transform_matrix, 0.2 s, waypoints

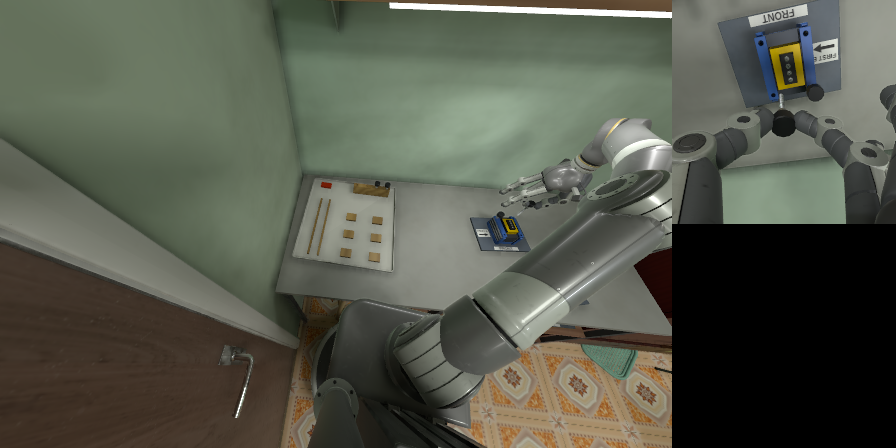R 652 -401 193, 0 5 -100, 3 100 5, 17, tips 0 -21 175, 30 95 175, 0 19 177, -30 95 175. Base. Camera 7 172 835, 52 13 -85, 24 -97 0
matrix: -0.999 0.033 -0.002 0.652 0.033 0.998 0.045 -0.401 0.004 0.045 -0.999 0.193; gripper: 0.017; thumb: 0.000 -0.021 0.175; index: 0.030 0.095 0.175; middle: 0.000 0.019 0.177; ring: -0.030 0.095 0.175
base: 0.000 0.000 0.000

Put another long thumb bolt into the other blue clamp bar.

matrix: -0.998 -0.063 -0.004 0.652 -0.063 0.997 0.037 -0.414 0.002 0.037 -0.999 0.178; gripper: 0.002; thumb: 0.000 0.000 0.166; middle: 0.000 -0.015 0.160
